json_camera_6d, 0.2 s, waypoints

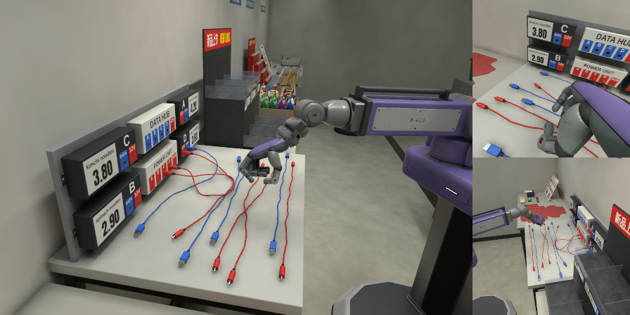R 58 72 827, -10 99 -7, -97 -9 21, 8, tips 18 29 104, 18 67 105, 6 36 87, -8 32 78, -18 32 70. Base. Camera 1354, 2 -92 -39
{"arm": {"position": [0.058, 0.072, 0.827], "rotation": [-0.198, -0.089, -0.976, -0.975, -0.086, 0.205], "gripper": 0.008, "thumb": [0.018, 0.029, 0.104], "index": [0.018, 0.067, 0.105], "middle": [0.006, 0.036, 0.087], "ring": [-0.008, 0.032, 0.078], "little": [-0.018, 0.032, 0.070]}, "base": [0.000, 0.000, 0.000]}

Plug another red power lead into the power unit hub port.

{"arm": {"position": [0.070, 0.104, 0.789], "rotation": [-0.197, -0.087, -0.977, -0.975, -0.087, 0.204], "gripper": 0.007, "thumb": [0.018, 0.028, 0.104], "index": [0.018, 0.068, 0.105], "middle": [0.006, 0.036, 0.087], "ring": [-0.008, 0.032, 0.078], "little": [-0.018, 0.032, 0.070]}, "base": [0.000, 0.000, 0.000]}
